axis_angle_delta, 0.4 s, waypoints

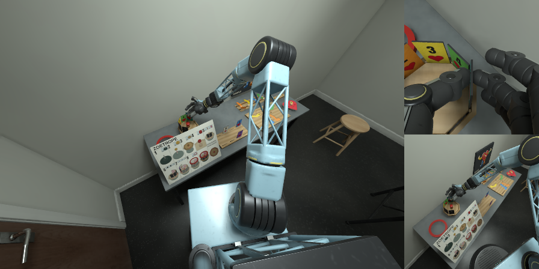R 799 187 146, 26 70 -67, 93 -36 -1, 0, tips 0 -12 176, 30 26 178, 0 9 177, -30 26 178. Camera 13 193 918, 59 -8 -81, -14 -99 0

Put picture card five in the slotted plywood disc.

position: 0.1 0.6 -0.4; rotation: 0.19 -0.10 0.98 7.4; thumb: 0.0 1.1 -0.5; index: 0.0 0.0 0.0; middle: 0.0 -1.6 -0.8; ring: 0.0 0.0 0.0
